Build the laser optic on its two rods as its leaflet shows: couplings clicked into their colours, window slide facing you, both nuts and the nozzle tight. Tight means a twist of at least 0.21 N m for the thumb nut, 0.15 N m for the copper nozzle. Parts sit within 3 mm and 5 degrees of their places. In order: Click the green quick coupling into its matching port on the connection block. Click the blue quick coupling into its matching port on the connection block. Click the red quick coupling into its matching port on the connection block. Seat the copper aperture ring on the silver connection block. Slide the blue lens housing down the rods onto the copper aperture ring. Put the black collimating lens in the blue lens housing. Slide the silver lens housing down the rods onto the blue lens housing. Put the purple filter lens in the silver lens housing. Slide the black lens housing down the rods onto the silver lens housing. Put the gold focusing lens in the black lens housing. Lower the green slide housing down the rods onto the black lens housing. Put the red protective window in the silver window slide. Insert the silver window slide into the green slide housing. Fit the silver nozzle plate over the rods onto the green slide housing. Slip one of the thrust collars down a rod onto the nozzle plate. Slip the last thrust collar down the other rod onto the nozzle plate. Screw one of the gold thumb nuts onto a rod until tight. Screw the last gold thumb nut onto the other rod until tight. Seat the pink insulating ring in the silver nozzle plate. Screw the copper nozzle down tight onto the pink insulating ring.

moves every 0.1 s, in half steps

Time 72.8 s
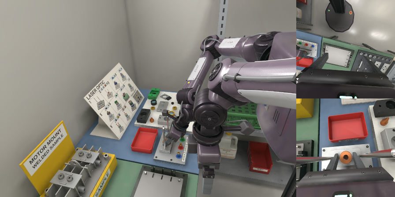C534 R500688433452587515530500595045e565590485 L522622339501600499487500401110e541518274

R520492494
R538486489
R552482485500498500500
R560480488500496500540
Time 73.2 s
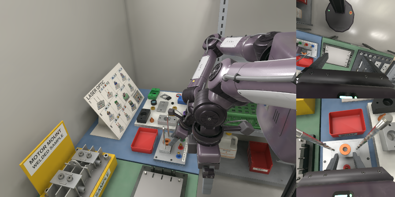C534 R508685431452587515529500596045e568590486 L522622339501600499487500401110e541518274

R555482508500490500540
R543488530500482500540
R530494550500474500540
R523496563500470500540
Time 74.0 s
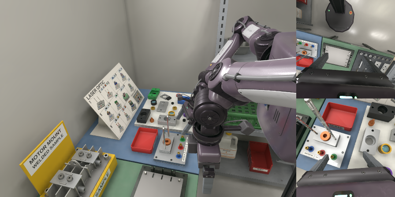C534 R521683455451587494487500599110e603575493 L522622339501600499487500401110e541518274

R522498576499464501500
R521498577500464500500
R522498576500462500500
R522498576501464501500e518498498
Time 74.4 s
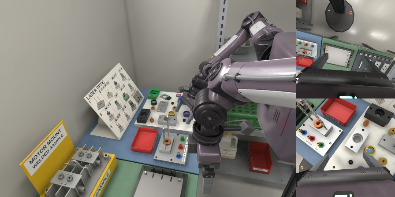C534 R526683473454587480460500592110e613571492 L522622339501600499487499401110e541518274

R522498576500464500500e507502498
R522498576500464500500e493504502
R524498577500464500500e485504505
R524498577500464500500
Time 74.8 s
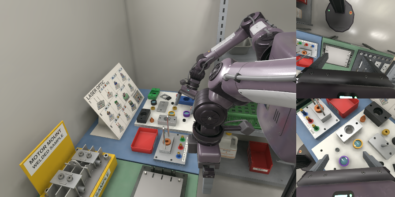C534 R530682488460586469439500579110e613571492 L522622339500600499487500401110e541518274

R525498576501464499500
R524498577501464499500
R525500578500462500500
R524500571500464500500
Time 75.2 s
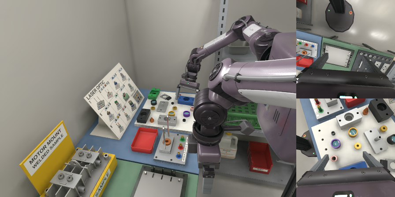C534 R535683506470586459420500559110e604574493 L522622339500600499487500401110e542518273

R517498552500474500500e442516501
R511498529500484500500e453498500
R506496522503490500500e463492501
R511496524503490500500e465492500
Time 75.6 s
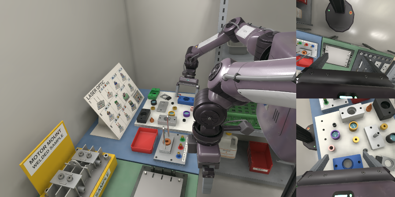C534 R538683515477586455411500546110e594576494 L522622339500600499487500401110e542518273

R512496525500490500500e460494499
R508498524500490500500
R506498520501490499500
R506498508
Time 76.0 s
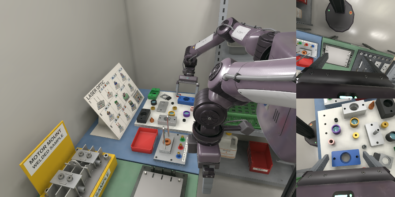C534 R539682521480587454408500539110e587575493 L522622339500600499487499401110e542518273

hold
R503498497501500501500
R503496497
hold
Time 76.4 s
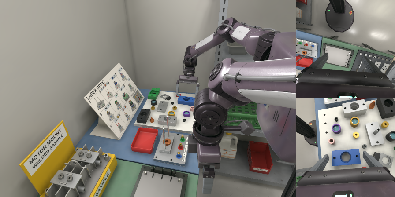C534 R540682521480587454408500539110e587575493 L522622339500600499487500401110e542518273

hold
hold
hold
R501496496
hold
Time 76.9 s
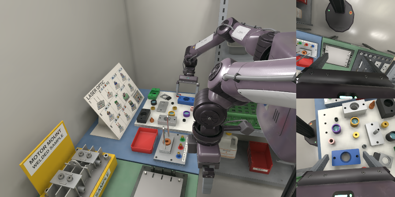C534 R540682521480587454408500539110e587575493 L522622339501600499487499401110e542518273

hold
R503498497
R503508494
R503522494
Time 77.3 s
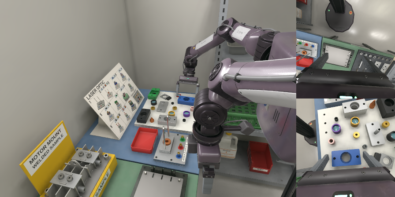C534 R540684520480587454408500539110e587575493 L522622339500600499487500401110e542518273

R503532497
R503534497
R503528497500500500500
R503520497
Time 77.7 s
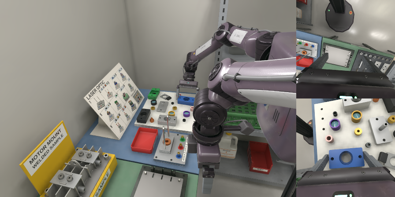C534 R540691520481586454408500539110e584579493 L522622339500600499487499401110e542518273

R501510499
hold
hold
R501496496500500500460
R501498496500500500460
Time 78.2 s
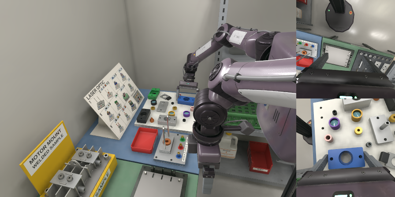C534 R540692520480586454408500539110e584581492 L522622339500600499487500401110e542518273

R501498499500500500460
hold
hold
R503496497501500501460
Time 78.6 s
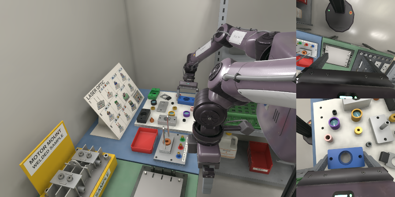C534 R540693520480586454408500539104e583581492 L522622339500600499487499401110e542518273

R501496496501500501490
R501496496500500500490
R503496497500500500490
R501496499
hold
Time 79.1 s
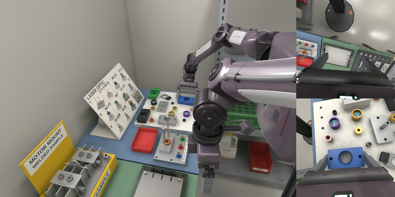C534 R540693520481586454408500539104e584581492 L522622339501600499487499401110e542518273

hold
hold
R501478499
R501460499
R501444493500502500500
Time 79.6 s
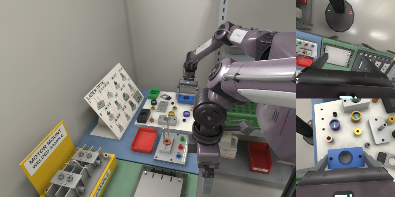C534 R540689520480587454408500539104e585578493 L522622339501600499487499401110e542518273

R497438486500506500500
R491444472500512500500
R490456455500518500500
R485464440497524500500
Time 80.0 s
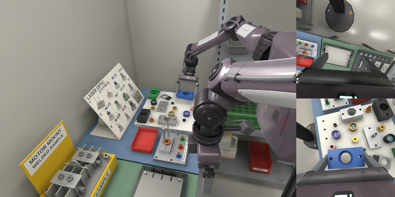C534 R538678515476587457412500547104e597574494 L522622339501600499487499401110e542518273

R479464429497530500500
R476464423500534500500e587518486
R475462422501534501500e576508483
R475462422499536501500e559500487
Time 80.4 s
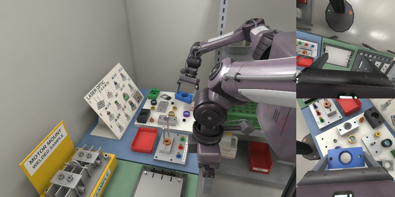C534 R533672499467587464426500568104e616577491 L522622339500600499487499401110e541518273

R473462420499536501500
R475464422499536501500
R473464420499536501500
R476464420500536500500e521512489
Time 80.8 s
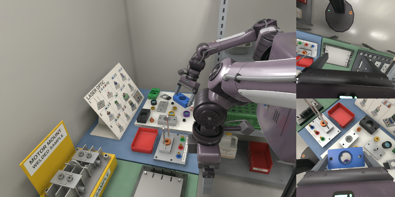C534 R526664482458587474448500585104e626578488 L522622339501600499487499401110e542518273

R475464422500534500500e514512494
R476464420499534501500e497506500
R477466422499536501500e483500506
R477466422499536501500e464494513
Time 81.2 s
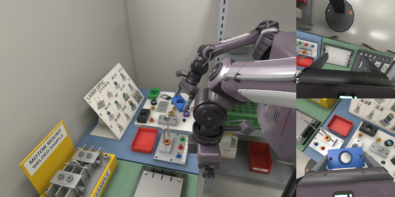C534 R521657465452587487473500596104e626580487 L522622339501600499487499401110e541518274

R477466422500536500500e441488522
R478466422500534500500e417478527
R478468422499536501500e389466528
R479476420500536500500e352458523
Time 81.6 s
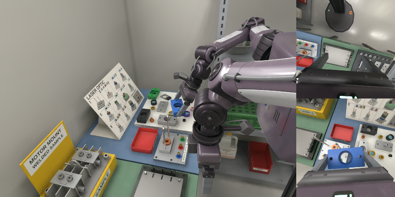C534 R515651449450586500500500600104e609575493 L522622339500600499487499401110e541518274

R479480420500536500500e322450506
R479482429499532501500e321450484
R485490437499528499500e339456462 Le500500503
R490494452500520500500e378464457
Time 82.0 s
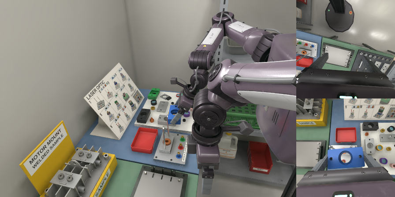C534 R511648433452587512524500597104e573565490 L521622339501600499487499401110e542518274

R495494468499514501500e422478466
R502498486
hold
R503496500
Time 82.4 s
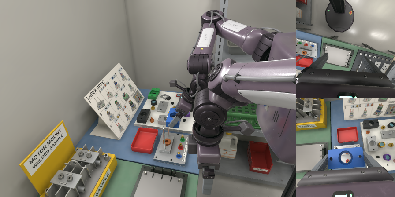C534 R510648429452587515530500595104e563562486 L522622339500600499487500401110e542517274

R501496499501500501500
hold
hold
hold
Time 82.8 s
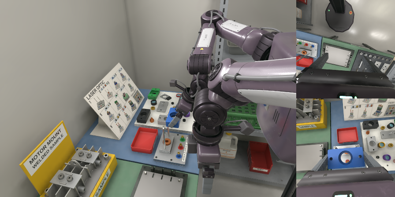C534 R509648429452586515530500595104e562562485 L521622339501600499487500401110e542517274

hold
R504498501
hold
R503498500
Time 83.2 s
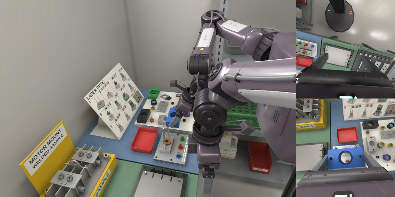C534 R510648430452586515530500595104e563563485 L522622339501600499487500401110e542517274

hold
hold
R486498503500502500500
R469498510
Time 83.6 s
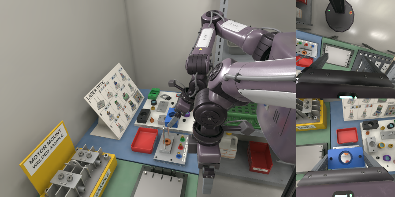C534 R507648430452586515530500595104e563563485 L522622339500600499487500401110e542517274

R461498513
R461498513500500500500
R473504508
R487512502
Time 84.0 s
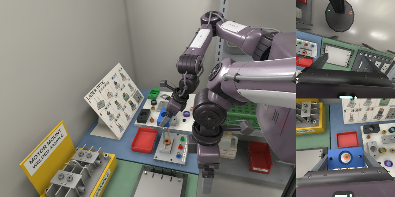C534 R500650433453587515530500595104e562563485 L521622339501600499487499401110e542517274

R500516500
R503514497
R503524497
R503536497
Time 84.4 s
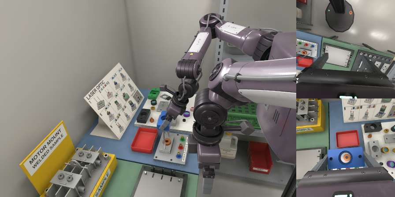C534 R499654433452587515530500595104e561566485 L522622339500600499487500401110e542517274

R503548500e490516496
R501558499e484518493
R501562499
R501560499
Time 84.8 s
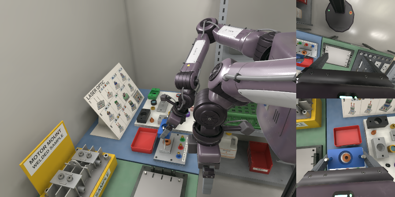C534 R499669433452587516530500595104e559570484 L522622339500600499487500401110e542517274

R503560497
R503562497
R501558499
R503550500e498534496
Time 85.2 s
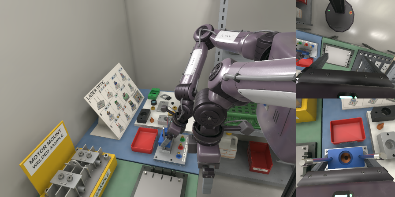C534 R499681433452587515530500595104e556577482 L522622339500600499487499401110e542517274

R504534498e501528496
R503520500
R501508499
hold
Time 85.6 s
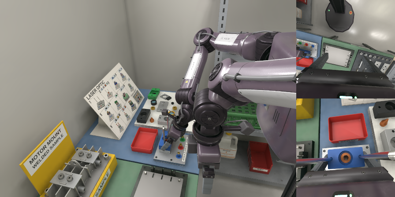C534 R499687433452586515530500595104e556581482 L522622339500600499487500401110e542517274

hold
hold
R501500499500500500510
hold
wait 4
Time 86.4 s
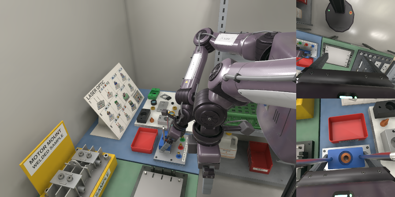C534 R499687433452586515530500595110e556581482 L522622339501600499487500401110e542517274

R504498498
hold
hold
hold
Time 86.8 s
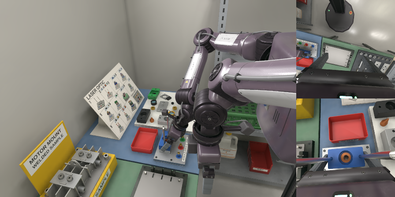C534 R500687433452586515530500595110e556581482 L522622339500600499487500401110e542517274

R515490495
R531480490
R546470486
R558464485
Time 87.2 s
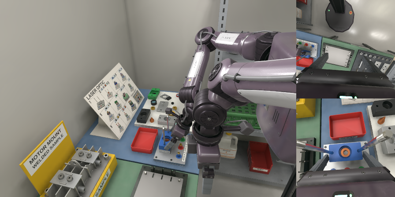C534 R505683431452587515530500595110e559580484 L521622339501600499487500401110e542517274

R561464494
R558468508500500500460
R553472525501500499460e573494533
R547476541500500500460e606496533
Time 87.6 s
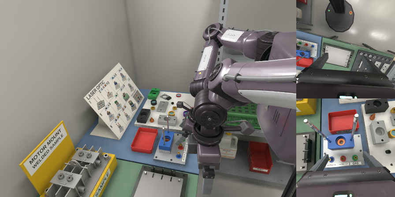C534 R516677432452587515530500595110e571578489 L522622339501600500487500401110e542517274

R532484554500500500460e614496527
R512490563500500500461
R491498571
R474504574
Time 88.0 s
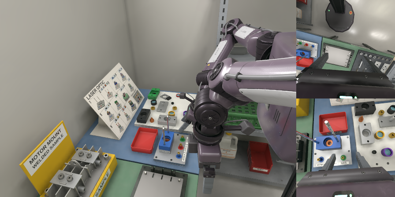C534 R521674444453587515530500595064e593576494 L522622339500600499487500401110e542517274

R463506581
R461508589
R461508595
R462508593
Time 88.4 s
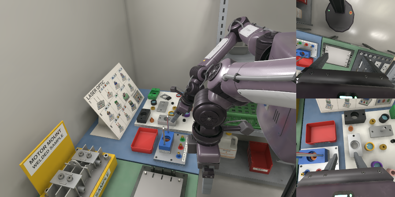C534 R512676466453587515530500595052e599575494 L521622339501600499487500401110e542517274

R462506593
R461506592
R459506593
R461508592
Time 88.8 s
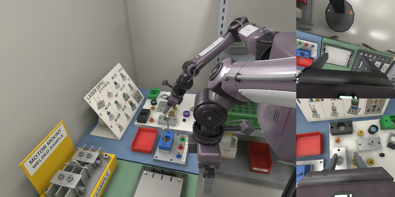C534 R504678484453587515530500595052e597575494 L522622339500600499487499401110e542517274

R461506592
R462506593e453498500
R462506593e446498496
R459504593e447508492
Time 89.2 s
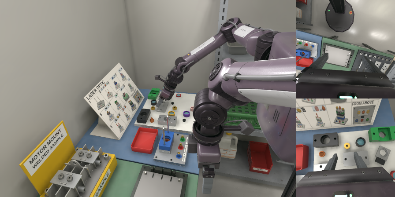C534 R494681508452587515530500595052e588575493 L522622339500600499487499401110e542517274

R466506580e447516492
R473506567e450510489
R479500549
R488498530
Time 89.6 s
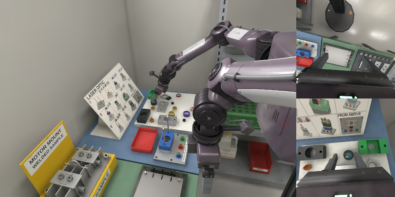C534 R487682524453587515530500595052e579578492 L521622339500600499487499401110e542517274

R496498513
hold
hold
hold
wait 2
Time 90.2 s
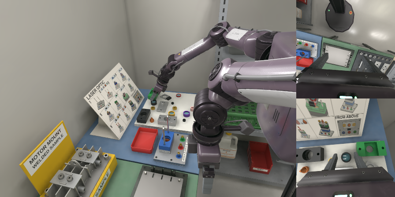C534 R486682526453587515530500595052e577578491 L522622339500600499487499401110e542517274

hold
hold
R501506496
R500518497
R501526499
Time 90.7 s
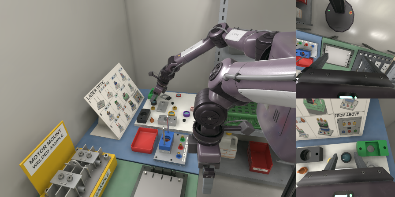C534 R486684526453587515530500595052e576579491 L522622339500600499487499401110e542517274

R501528499
R501522499
R501514496
R504506498
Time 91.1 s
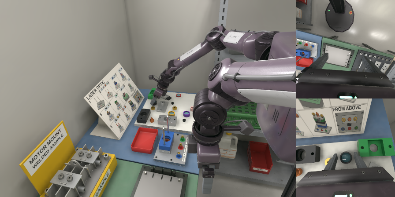C534 R486690526453587515530500595052e573582490 L522622339501600499487499401110e542517274

hold
hold
R501498496500500500460
R501498496500500500460
R503496497500500500460
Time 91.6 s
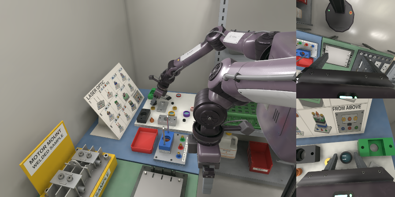C534 R486690526453587515530500595052e573582490 L522622339500600499487500401110e542517274

hold
R501496499500500500460
R501498499500500500490
R501498499500500500490
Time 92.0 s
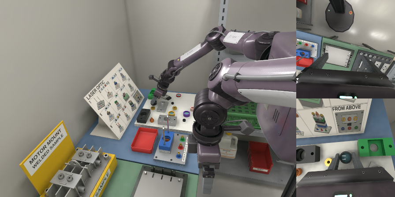C534 R486690526453587515530500595039e573582490 L522622339500600499487499401110e542517274

R503498497501500501490
hold
hold
hold
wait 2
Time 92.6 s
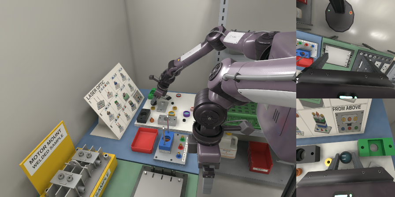C534 R486690526452586515530500595038e574582490 L522622339500600499487499401110e542517274

R501480499
R503460497
R503444491500500500500
R506442481
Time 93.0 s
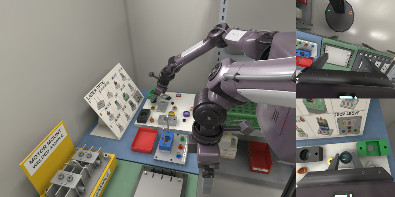C534 R486684525452587515530500595039e577579491 L522622339501600499487499401110e542517274

R514454464
R521474446
R526486426
R532492413
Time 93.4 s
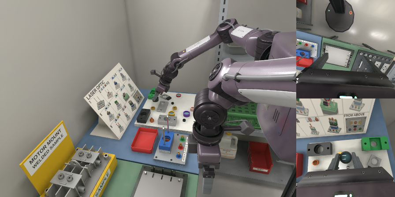C534 R490677514453587515530500595039e586576493 L522622339501600499487499401110e542517274

R536492403
R538492398
R538494398
R538494398
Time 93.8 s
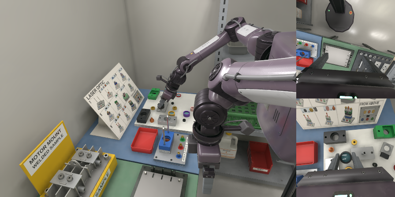C534 R498676493452587516530500595039e595575494 L522622339501600499487499401110e542517274

R538494398
R538494398
R538494398
R538494398
